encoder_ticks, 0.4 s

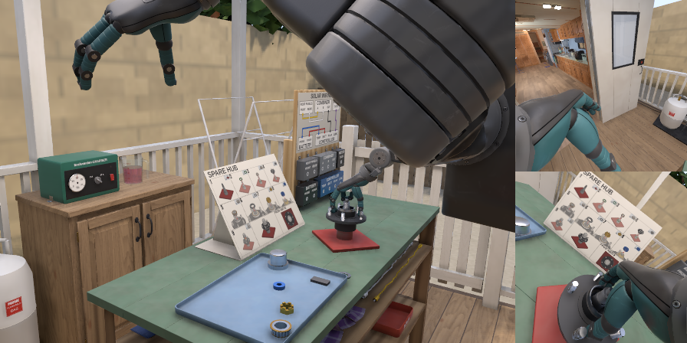R joints 59 60 -77 77 83 -37 -7, 625 -395 980, -1 0 -100, 93 36 0, 74, tips 15 2 124, 24 92 126, 6 90 126, -10 40 61. L joints 74 119 -35 133 80 -93 103, 336 520 1423, 48 -5 -88, -18 -98 -5, 96, tips 15 12 123, 21 -106 124, 4 -106 125, -13 -107 122. Torso joints 577. Base. Camera -223 785 1421, 73 -65 -21, -67 -75 2
2725,2734,1173,2925,2997,1629,1964,74,15,2,124,24,92,126,6,90,126,-10,40,61,2887,3401,1645,3561,2957,986,3222,96,15,12,123,21,-106,124,4,-106,125,-13,-107,122,577,0,0,2048

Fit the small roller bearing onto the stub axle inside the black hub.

2764,2769,1197,2982,2990,1562,1991,70,15,3,124,23,90,126,6,89,126,-10,40,66,2887,3401,1645,3560,2958,985,3222,96,15,12,123,21,-106,124,4,-106,125,-13,-107,122,577,0,0,2048
